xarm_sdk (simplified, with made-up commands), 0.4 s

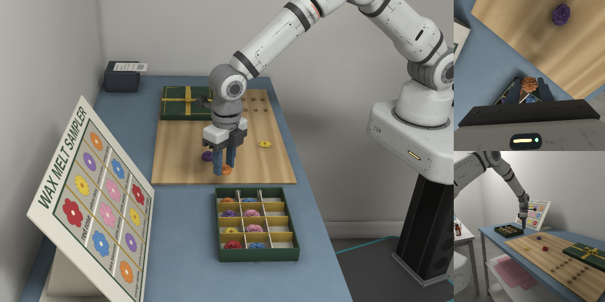R 691 13 74, -1 -1 -100, -90 -43 1, 35. Base. Camera 1108 925 721, -36 -78 -51, -92 40 4
arm.set_servo_cartesian([691.1, 13.0, 74.4, 179.5, -0.1, -64.5])
arm.set_gripper_position(274)
base.move(0.0, 0.0, 0.0)

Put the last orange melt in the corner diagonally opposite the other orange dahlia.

arm.set_servo_cartesian([678.6, 116.4, 76.0, 179.6, 0.0, -64.5])
arm.set_gripper_position(243)
base.move(-0.1, 0.0, 0.0)
